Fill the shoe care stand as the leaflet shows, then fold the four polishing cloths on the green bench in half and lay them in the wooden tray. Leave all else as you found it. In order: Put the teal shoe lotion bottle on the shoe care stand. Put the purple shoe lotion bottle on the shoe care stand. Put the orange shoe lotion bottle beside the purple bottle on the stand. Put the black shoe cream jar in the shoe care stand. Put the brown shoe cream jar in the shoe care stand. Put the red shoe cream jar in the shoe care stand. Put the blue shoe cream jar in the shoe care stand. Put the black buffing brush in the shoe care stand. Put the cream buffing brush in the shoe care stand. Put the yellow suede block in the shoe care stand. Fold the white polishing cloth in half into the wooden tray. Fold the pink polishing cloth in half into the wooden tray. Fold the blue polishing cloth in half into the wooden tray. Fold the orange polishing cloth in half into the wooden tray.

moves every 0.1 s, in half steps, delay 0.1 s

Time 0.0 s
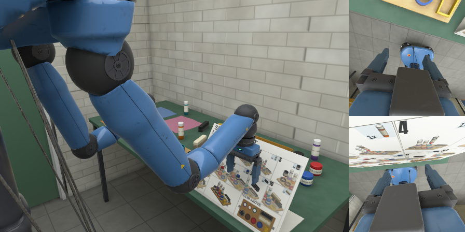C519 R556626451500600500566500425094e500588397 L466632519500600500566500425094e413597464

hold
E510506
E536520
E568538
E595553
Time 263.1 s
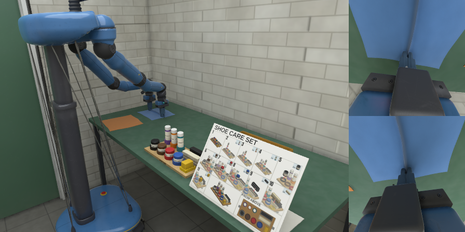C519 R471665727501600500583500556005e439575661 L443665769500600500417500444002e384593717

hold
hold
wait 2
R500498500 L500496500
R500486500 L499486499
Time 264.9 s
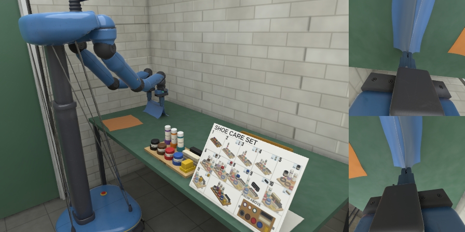C519 R471641727501600500583499556003e436583655 L443642769499600500417500444002e383593717

R510462498 L506462500
R517466497 L514464497501500499500
R531476494503500497500 L527474492501498496500
R545486490503498494500 L539482491503498494500
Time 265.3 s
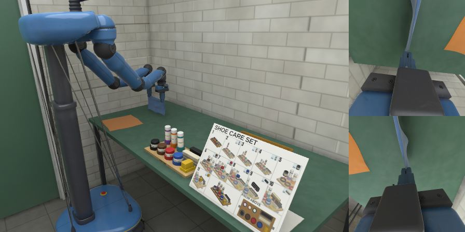C519 R474633727501600500583499556003e438582655 L445634769500600501417501444002e386592717

R553496487503498494500 L548490487506498494500
R555500489504498493500 L552496489506498494500
R555500489506498494500 L551502487504498493500
R552500489506498494500 L551500487504498493500
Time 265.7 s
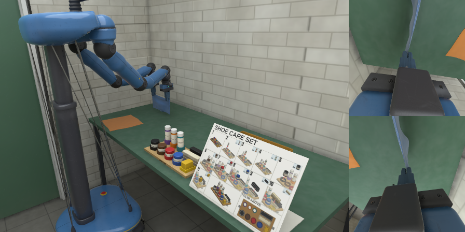C519 R485632724505600503581494558003e443581653 L456632766505600503418506442002e391589717

R552500489504498493500 L551500487506498494500
R552498489504498493500 L551500487506498494500
R554498490504498493500 L551500487504498493500
R554500490504498493500 L551500487504498493500
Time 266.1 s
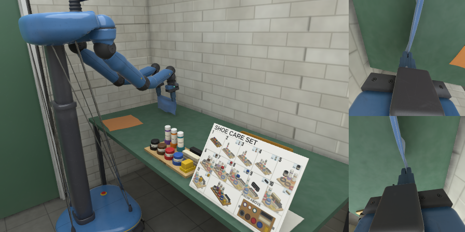C519 R497632722509599507580488559003e447580652 L467632763509599507420511441002e396585716

R552500489506500494500 L552498489506498494500
R553500487506500494500 L551498487506498494500
R552498489504498493500 L551498487504498493500
R552498489504498493500 L549500486504498493500
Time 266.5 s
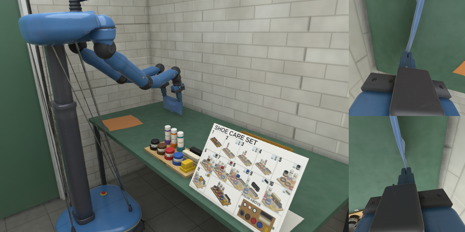C519 R509632720514599510579483559003e452578651 L478632760513599510421517441002e402580714

R548500490503498494500 L546498489504498493500
R542500490503498494500 L541498489506500494500
R527498495 L527500492503500497500
R514500497501500499500 L514500497
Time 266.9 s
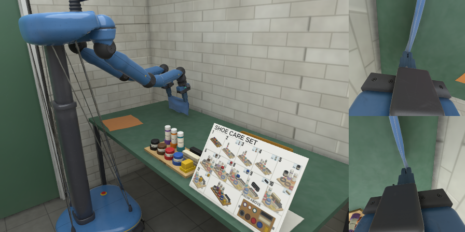C519 R518632718517598513578479560003e455576650 L487632758517598513422521441002e406576714

R506498500501500499500 L506498500
L500498500501500499500
hold
hold
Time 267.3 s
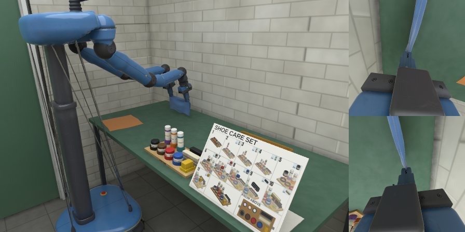C519 R520632718518597513577478559003e456575650 L489632758518597514423522440002e407575714

hold
hold
hold
hold
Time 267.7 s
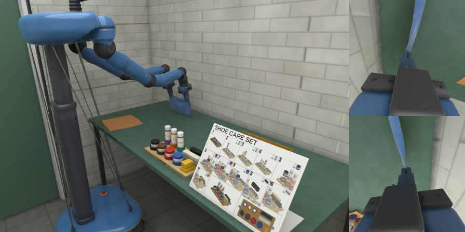C519 R520632717518597513577478559003e456575650 L489633758518597514423522441002e407575713

L499498501
hold
hold
hold
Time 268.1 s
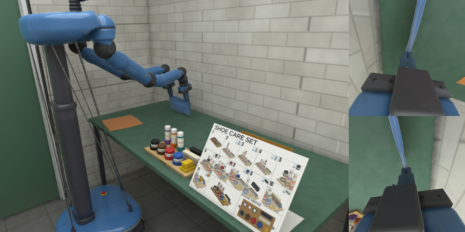C519 R520632718518597513577478559003e456575650 L489632758518597514423522441002e407575714

hold
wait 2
R499494501 L500494500
R499480501e500484500 L500480500e500482500
R499462499e499466499 L500462500e500466500
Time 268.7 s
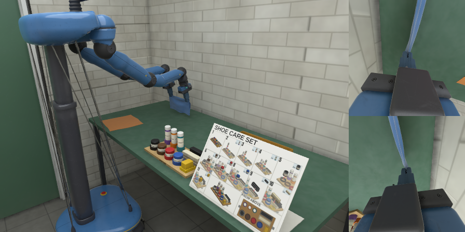C519 R520632718518597513577478559003e456574650 L489632758518597514423522441002e407574714

R499452499e499458499 L499450499e500458500
R499450499e500460500 L497450497e499460499
R500456500e500460500 L499458499e500462500
R500468500e500462500 L500468500e500462500
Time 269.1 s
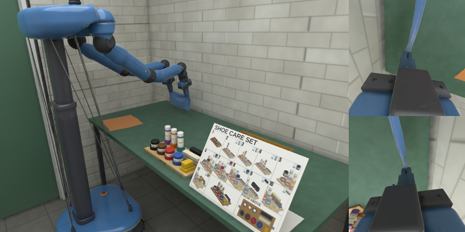C519 R520621718518597513577477559003e456565650 L489621758518597514423523441002e407565714

R500484500e499470499 L500484500e499470501
L500496500
hold
hold
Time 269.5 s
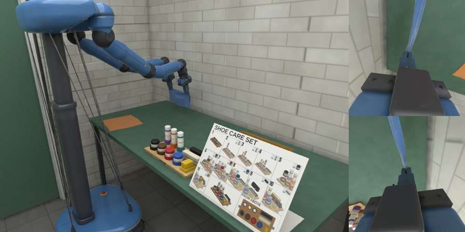C519 R520618718518597513577478559003e456561650 L489618758518597514423522441002e407561714

hold
hold
hold
hold
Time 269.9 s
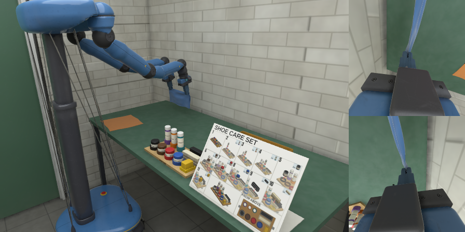C519 R520618718518597513577478559003e456561650 L489618758518597514423522441002e407561714

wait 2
B500498500
B500494500
B500488500
B500483500
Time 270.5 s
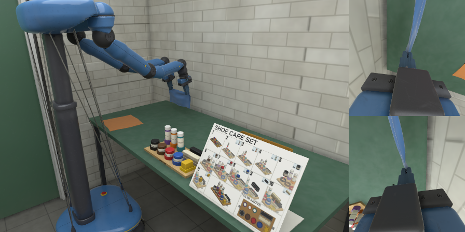C519 R520618717518597513577478559003e458561648 L490618757518597514423522440002e409561711

B500477500
B500472500
B500467500
B500463500
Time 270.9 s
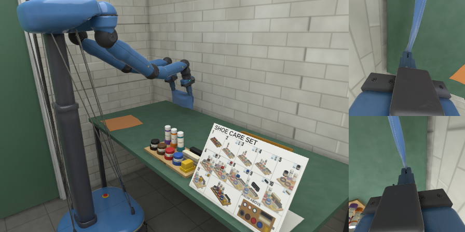C519 R527618708518597513577478559003e465561638 L496618748518597514423522441002e416561702

B500458500
B500454501
B500451501
B500447500
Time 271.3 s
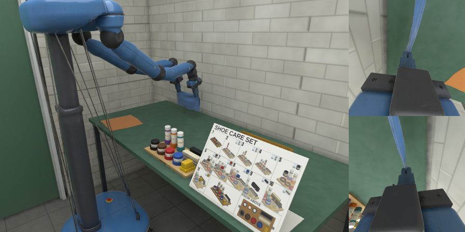C519 R539618693518597513577478560003e477561623 L508618733518597514423522440002e428561686

B500443500
B501441500
B501438500
B500436500
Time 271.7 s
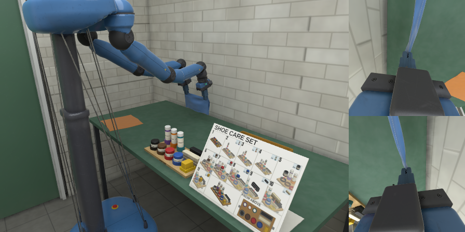C519 R554618673518597513577478559003e493561602 L524618713518597514423522440002e444561666

B500434500
B500434500
B500432500
B500432500
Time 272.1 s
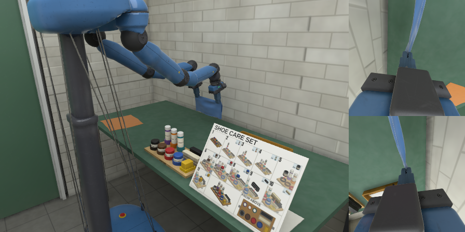C519 R570618653518597513577478559003e507561585 L539618693518597514423522440002e458561648

B500432501
B500433501
B500434500
B500435500
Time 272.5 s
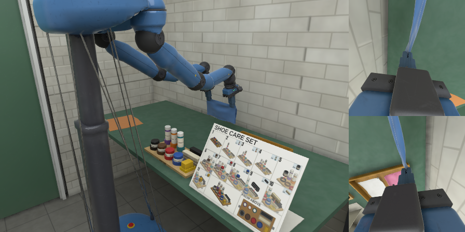C519 R591618626518597513577478560003e529561555 L560618666518597514423522440002e480561619

B500437500
B500438500
B500442500
B500445500
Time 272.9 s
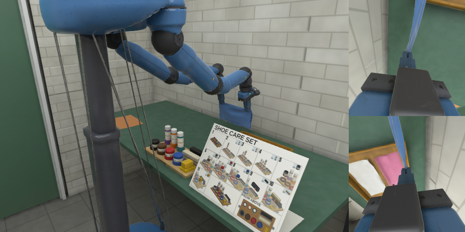C519 R608618604518597513577478560003e546561534 L577618644517597514423522440002e497561598

B501448500
B501451501
B500455501
B500460500
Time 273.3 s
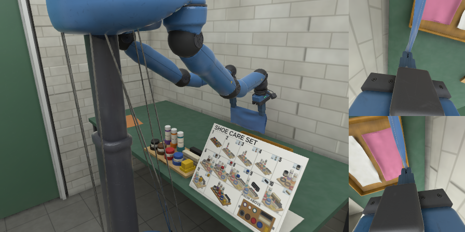C519 R620618589518597513577478560003e557561521 L589618629517597514423522440002e507561584

B500464500
B500469500
B500474500
B500479500
